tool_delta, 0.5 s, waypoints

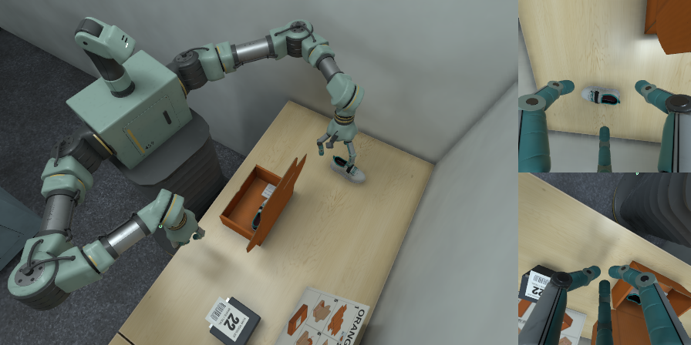R -249 916 266, 0 100 0, 57 0 82, 15, tips 0 -16 147, 13 8 147, -13 8 147. L 239 911 553, 6 98 -19, -99 8 7, 99, tips 0 58 147, 50 -28 146, -50 -29 147. Base. Camera 1111, -3 88 47, 100 4 0

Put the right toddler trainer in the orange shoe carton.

R500500500500500500501t500500500i500500500m499500500 L446460576506510501501t500500500i500500500m500500500 B500500500
